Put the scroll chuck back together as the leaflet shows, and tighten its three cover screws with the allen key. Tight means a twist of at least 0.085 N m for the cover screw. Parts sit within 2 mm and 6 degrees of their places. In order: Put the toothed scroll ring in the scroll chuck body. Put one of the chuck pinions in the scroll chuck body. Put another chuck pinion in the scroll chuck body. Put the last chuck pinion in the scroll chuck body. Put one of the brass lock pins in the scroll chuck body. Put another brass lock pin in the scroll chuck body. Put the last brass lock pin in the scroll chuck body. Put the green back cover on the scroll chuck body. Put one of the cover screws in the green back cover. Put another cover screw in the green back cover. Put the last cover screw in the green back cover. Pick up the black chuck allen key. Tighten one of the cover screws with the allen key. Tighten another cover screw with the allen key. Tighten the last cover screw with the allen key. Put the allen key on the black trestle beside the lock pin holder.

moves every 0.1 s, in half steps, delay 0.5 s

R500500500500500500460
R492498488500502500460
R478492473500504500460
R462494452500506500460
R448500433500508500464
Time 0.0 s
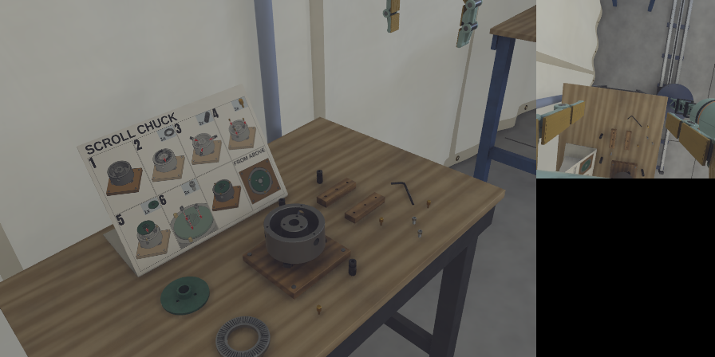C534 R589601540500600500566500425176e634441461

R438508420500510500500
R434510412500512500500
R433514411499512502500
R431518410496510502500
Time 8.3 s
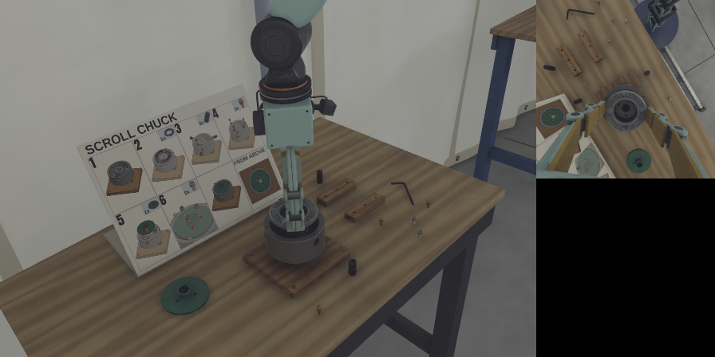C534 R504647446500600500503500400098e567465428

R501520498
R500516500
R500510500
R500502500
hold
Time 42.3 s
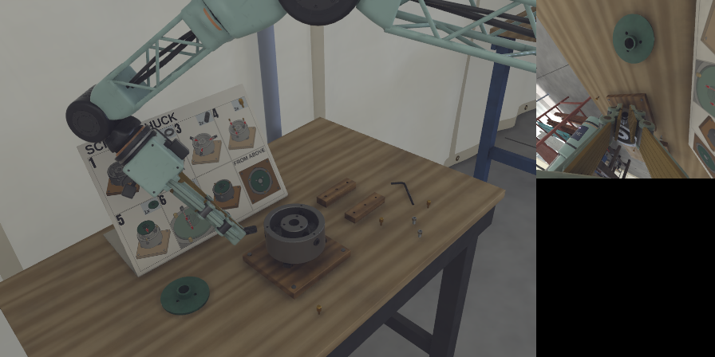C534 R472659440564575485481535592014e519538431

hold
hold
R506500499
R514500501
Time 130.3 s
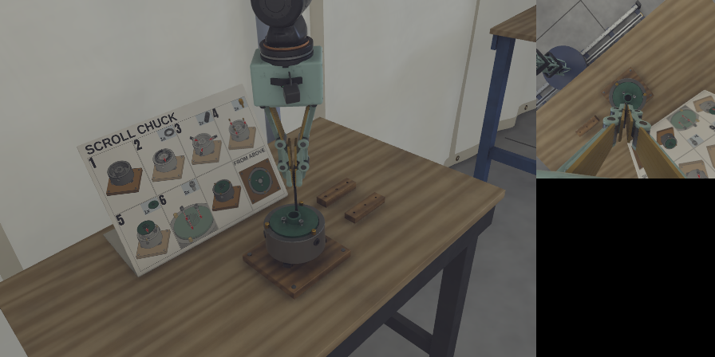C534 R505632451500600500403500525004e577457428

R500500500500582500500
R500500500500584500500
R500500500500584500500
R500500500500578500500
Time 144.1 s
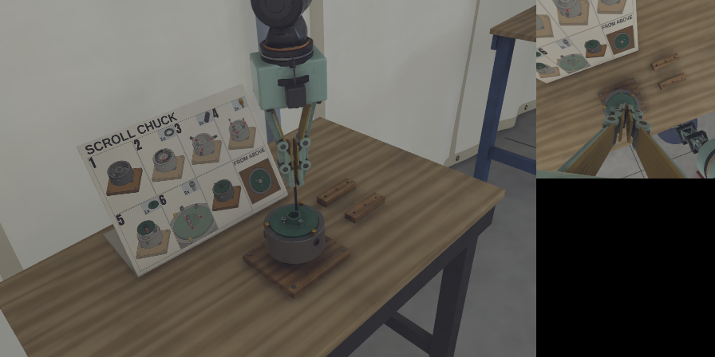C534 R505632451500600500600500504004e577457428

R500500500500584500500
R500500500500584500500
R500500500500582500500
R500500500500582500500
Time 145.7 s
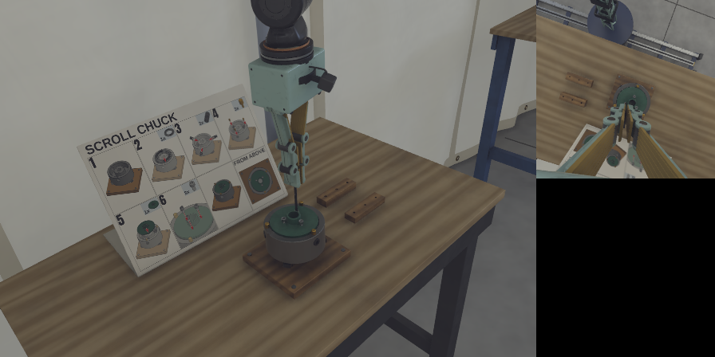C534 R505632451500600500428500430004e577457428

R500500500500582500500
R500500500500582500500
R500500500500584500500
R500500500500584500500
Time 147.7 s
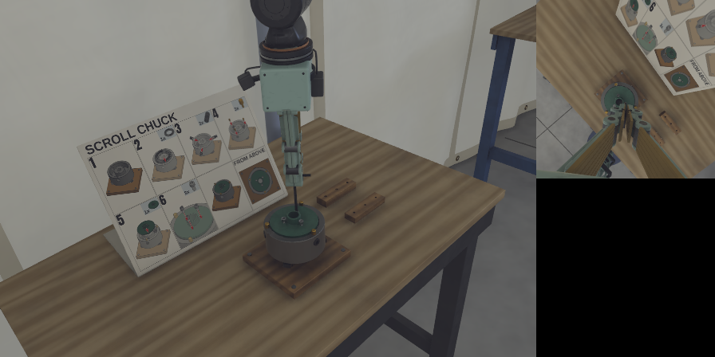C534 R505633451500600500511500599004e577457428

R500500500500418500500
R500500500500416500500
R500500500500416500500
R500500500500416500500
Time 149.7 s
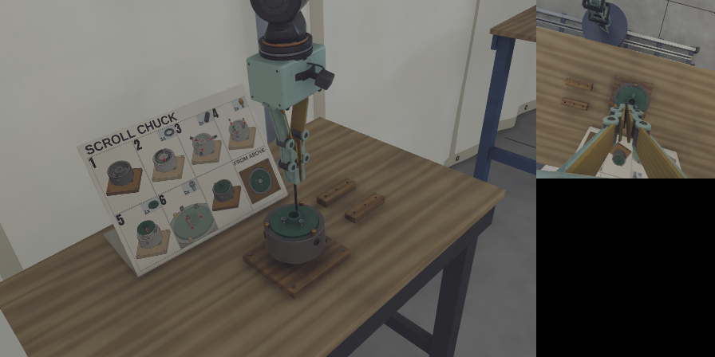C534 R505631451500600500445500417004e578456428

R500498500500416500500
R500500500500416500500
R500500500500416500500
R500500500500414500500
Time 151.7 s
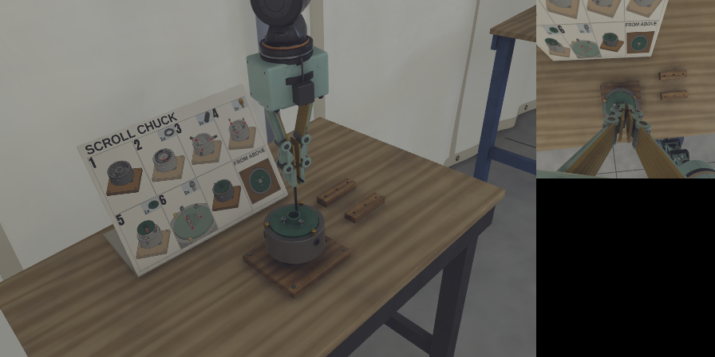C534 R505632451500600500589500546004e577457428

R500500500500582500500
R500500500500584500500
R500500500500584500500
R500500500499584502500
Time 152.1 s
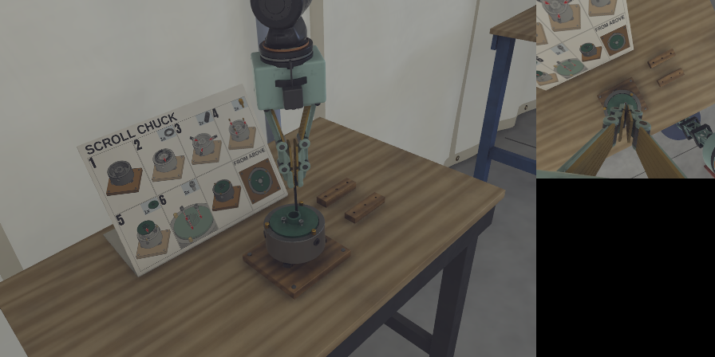C534 R505633451500600500600500496004e577457428

R500500500499582502500
R500500500498582499500
R500500500500584497500
R500500500500584500500
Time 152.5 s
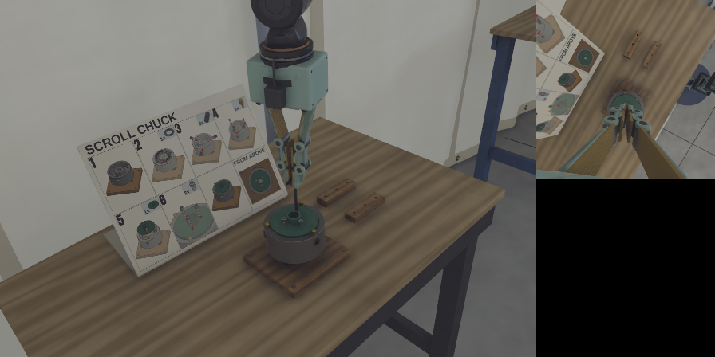C534 R505633451500600500580500440004e577457428

R501500498502584501500
R500500500500582500500
R500500500498582499500
R500500500498584499500
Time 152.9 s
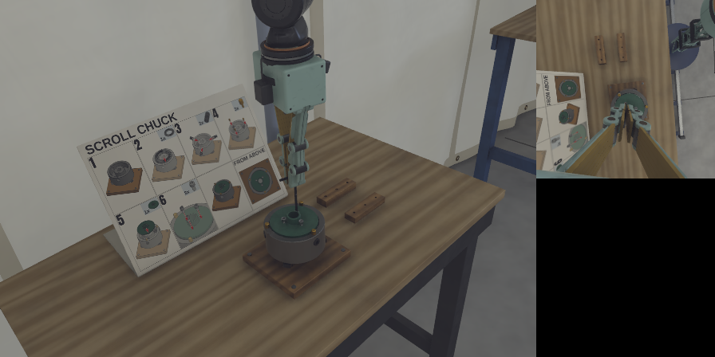C534 R505633451500600500532500405004e577457428

R501500498500584500500
R500500500500584500500
R500500500498582499500
R500500500498584499500
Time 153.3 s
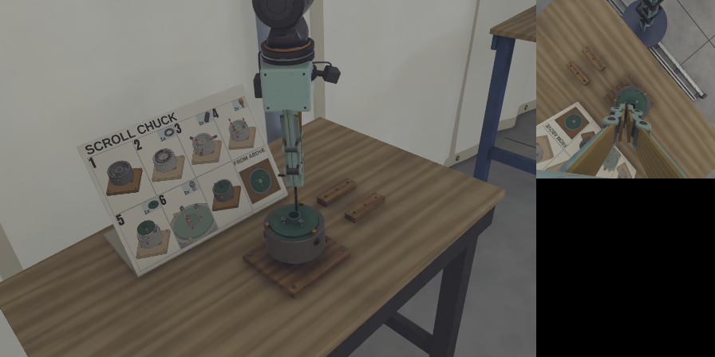C534 R505633451500600500472500404004e577457428

R500500500500584500500
R501500498500582500500
R500500500498582499500
R500500500498584499500
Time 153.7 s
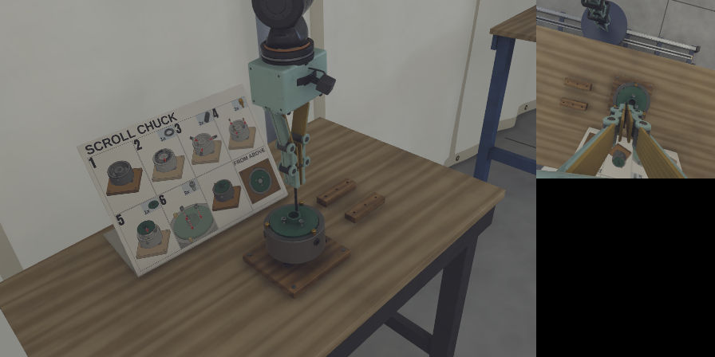C534 R505633451500600500422500437004e577457428

R500500500500584500500
R500500500500584500500
R500500500500584500500
R500500500498584499500
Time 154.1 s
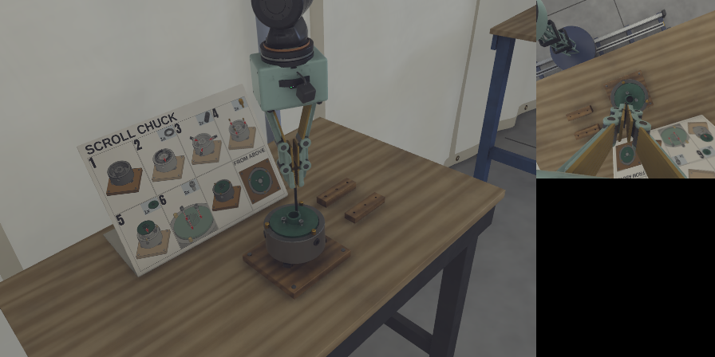C534 R505633451500600500400500492004e577457428

R500500500500582500500
R500500500500582500500
R501500498500584500500
R500500500500584500500
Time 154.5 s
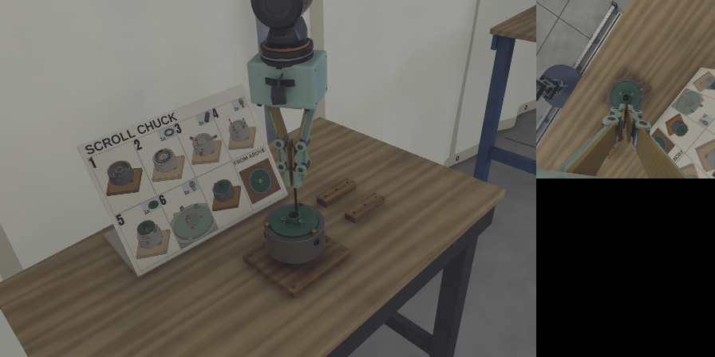C534 R505633451500600500414500551004e577457428

R500500500500584500500
R500500500498568499500
R500500500498536499500
hold
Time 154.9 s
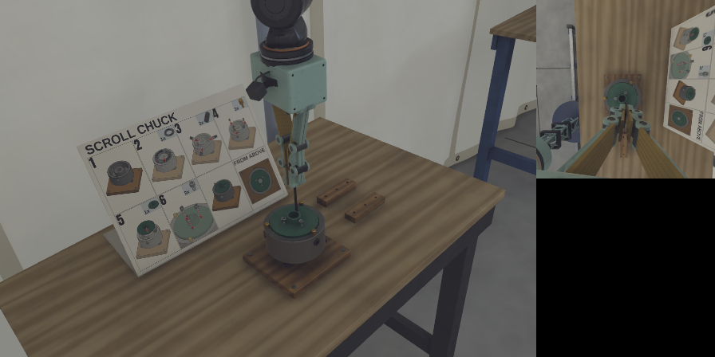C534 R505633451500600500458500591004e577457428

hold
R501496498500492500500
R500490500500484497500
R500488500500474497500
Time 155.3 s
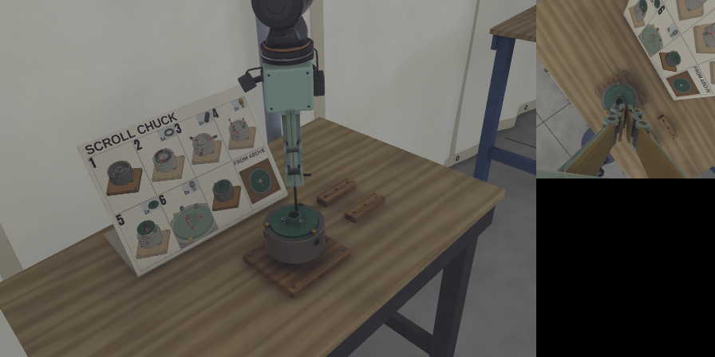C534 R505633451500600499511501599004e577457428

R500490500500462500500
R500496500499442502500
R501498498499426502500
R500500500500418500500
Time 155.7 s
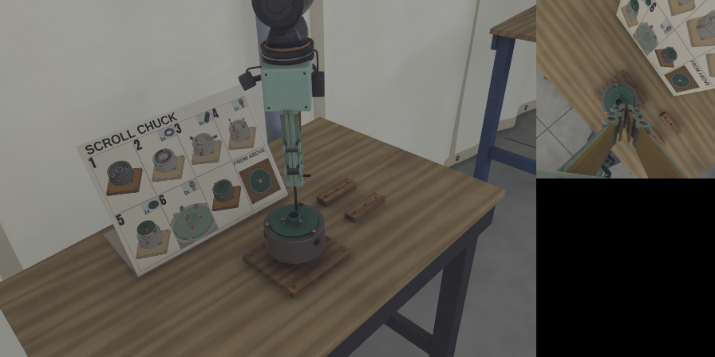C534 R505632451500600500507500600004e577457428

R500500500500416500500
R499500502500416500500
R500500500500416500500
R500500500500416500500
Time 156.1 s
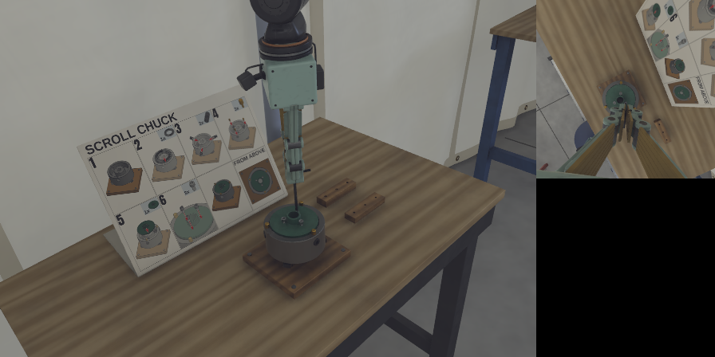C534 R505631451500600500474500597004e578456428

R500500500500416500500
R500500500500416500500
R500500500500416500500
R500500500500416500500
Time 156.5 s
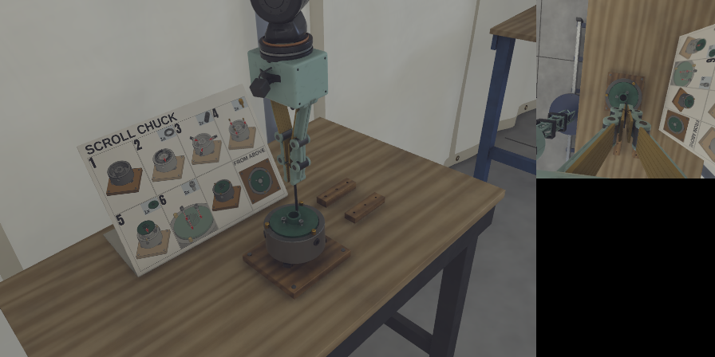C534 R505631451500600500424500564004e578456428

R500500500500416500500
R500500500500416500500
R500500500500416500500
R500500500500414500500
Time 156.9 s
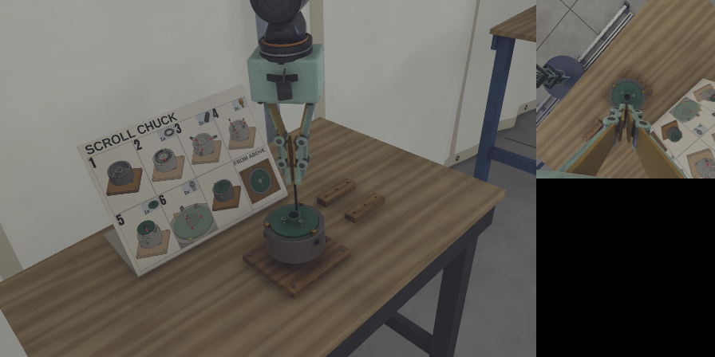C534 R505631451500600500400500501004e578456428

R500500500500414500500
R500500500500416500500
R500500500500416500500
R500500500500416500500
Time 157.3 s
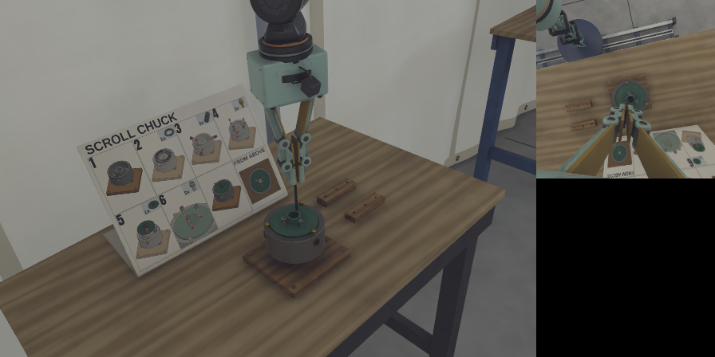C534 R505631451500600500413500450004e578456428

R500500500500416500500
R500500500500414500500
R500500500500414500500
R500498500500416500500
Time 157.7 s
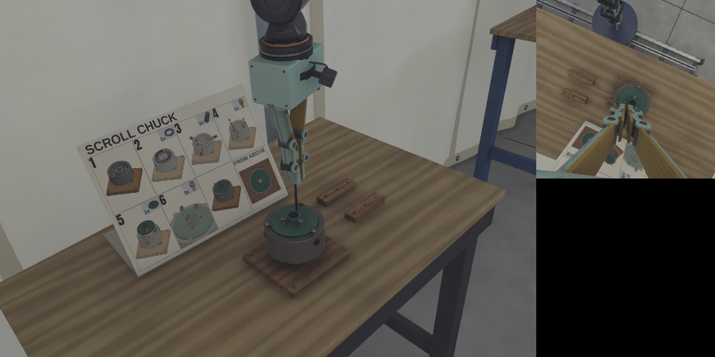C534 R505631451500600500458500409004e578456427

R500498500500416500500
R500500500500416500500
R500500500500414500500
R500500500500414500500
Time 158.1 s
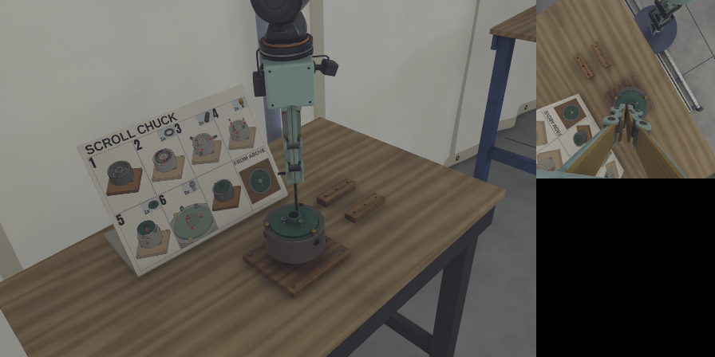C534 R505631451500600500519500402004e578456427

R500500500500416500500
R500500500500416500500
R500500500500416500500
R500500500500416500500
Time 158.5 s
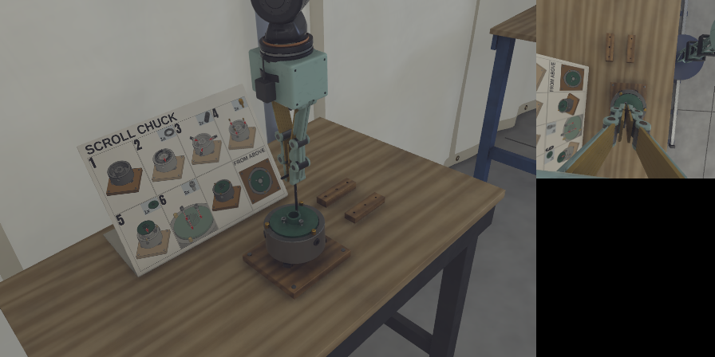C534 R505631451500600500572500431004e578456427

R500500500500416500500
R500502500500428500500
R500504500500450500500
R500508500500472500500
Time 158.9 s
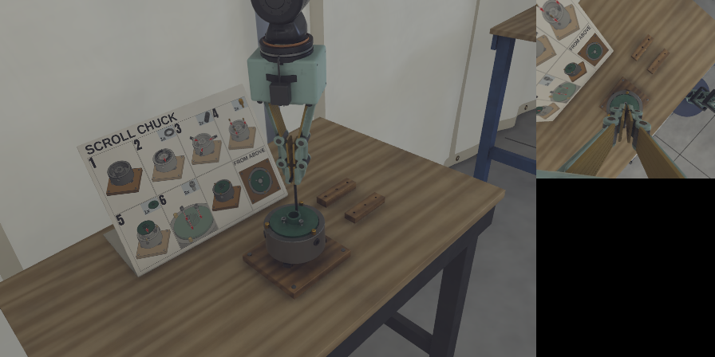C534 R505631451500600500599500485004e578456427

R500510500
R500510500500516500500
R500506500500550500500
R500502500500576500500
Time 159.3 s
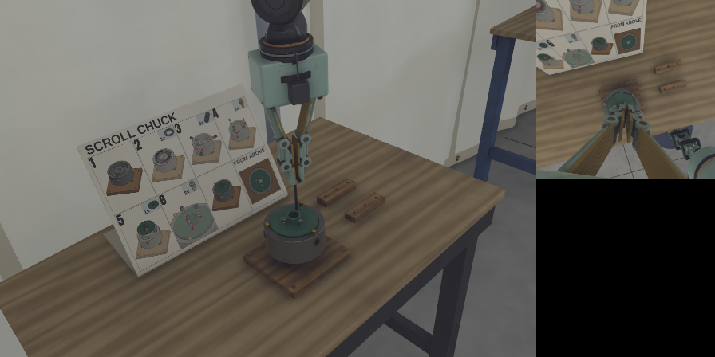C534 R505631451500600500592500539004e578456427

R500500500498586499500
R500500500498586499500
R500500500500586500500
R501500498500586500500
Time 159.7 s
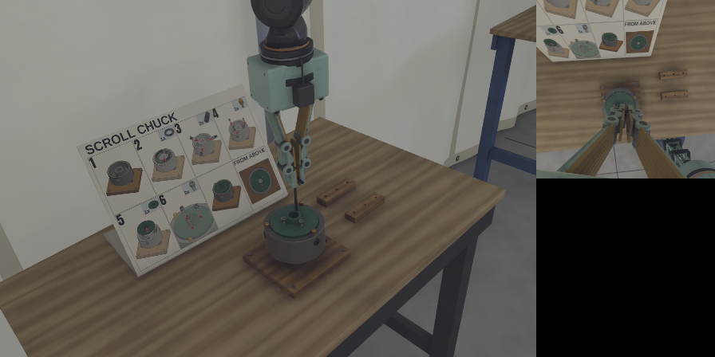C534 R505633451500600500592500538004e577457428

R500500500500584500500
R500500500498584499500
R500500500498586499500
R500500500500586500500
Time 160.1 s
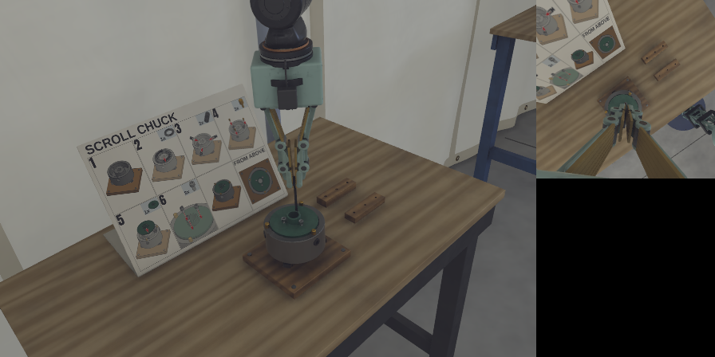C534 R505633451500600500598500478004e577457428

R500500500500586500500
R500500500500586500500
R500500500500586500500
R500500500500586500500
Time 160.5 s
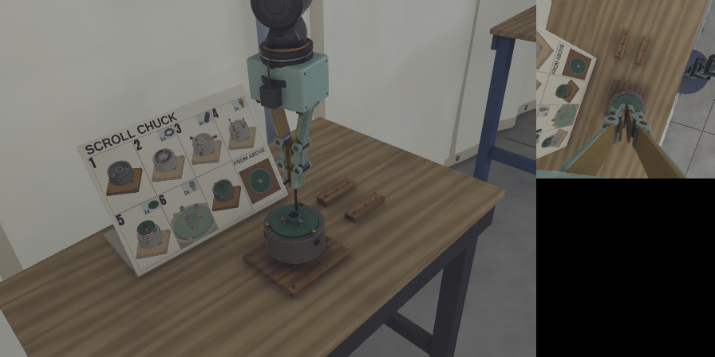C534 R505633451500600500567500426004e576457428

R500500500500586500500
R500500500500586500500
R500500500500586500500
R500500500500586500500
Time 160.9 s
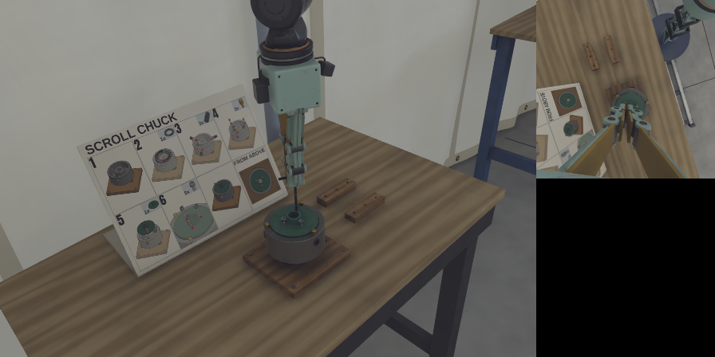C534 R505633451500600500511500401004e577457428

R500500500498586499500
R500500500500586500500
R501500498502586501500
R501500498500586500500
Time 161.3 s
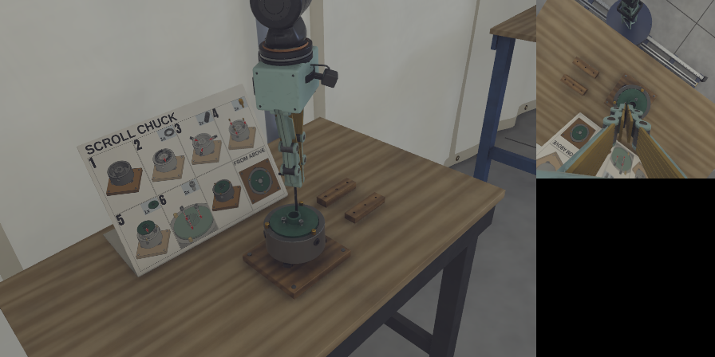C534 R505633451500600500450500413004e577457428

R500500500498586499500
R499500502497586498500
R500500500500586500500
R500500500500586500500
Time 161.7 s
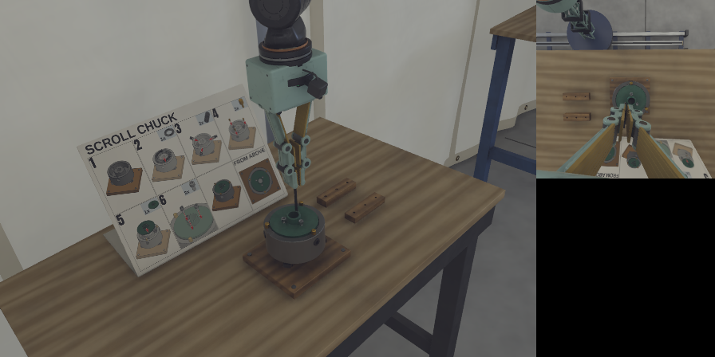C534 R505633451500600500409500459004e577457428

R501500498500580500500
R500500500500550500500
R500500500498520499500
hold
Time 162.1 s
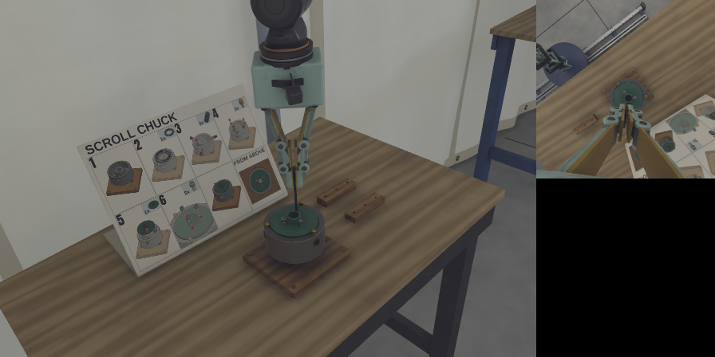C534 R505633451500600499402501520004e576457428

hold
R501500498500500500500
hold
hold
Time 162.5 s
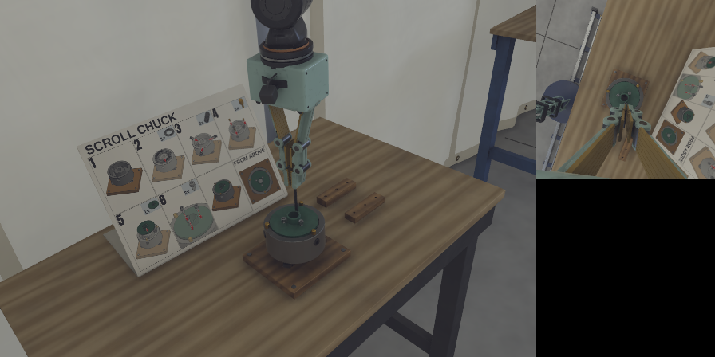C534 R505633451500600500421500561004e576457428

R500500500500528500500
R500500500498556499500
R500500500498570499500
R500500500500566500500
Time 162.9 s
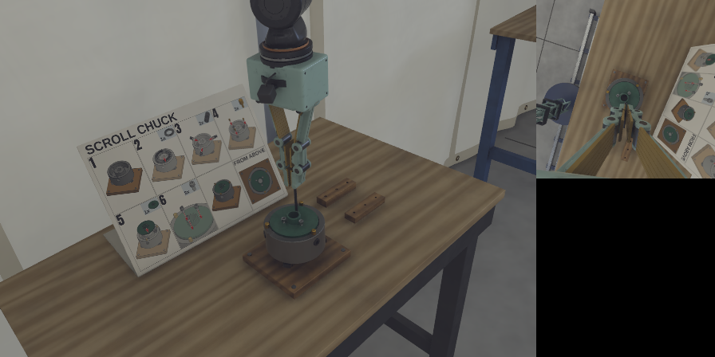C534 R505633451500600500421500562004e577457428

R500500500500542500500
R500500500500516500500
hold
hold
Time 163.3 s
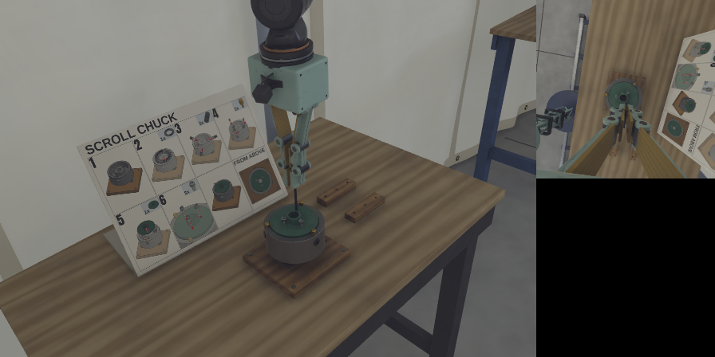C534 R505633451501600500445501583004e576457428

R500500500500520500500
R500500500500538500500
R500500500500532500500
hold
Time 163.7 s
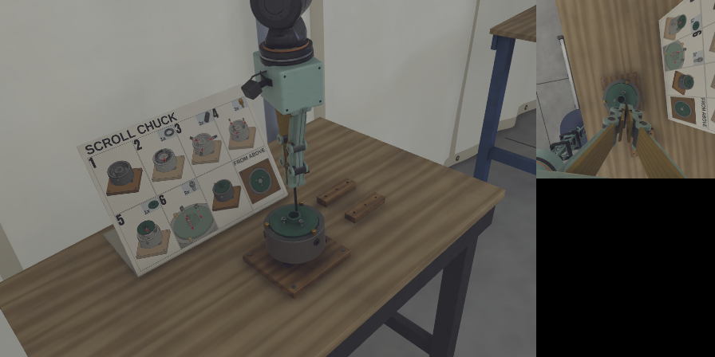C534 R505633451501600500461501592004e576457428

hold
hold
R500498500502488501500
R500496500502474501500
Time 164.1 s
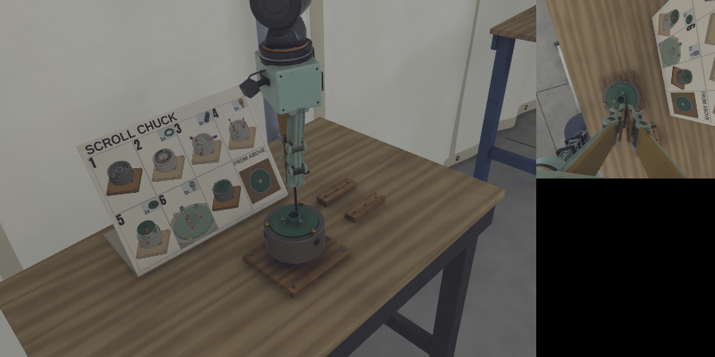C534 R505633451500600499476501597004e576457428

R500488500500472500500
R499482502500476500500
R493482502500470500500
R485488503500462500500
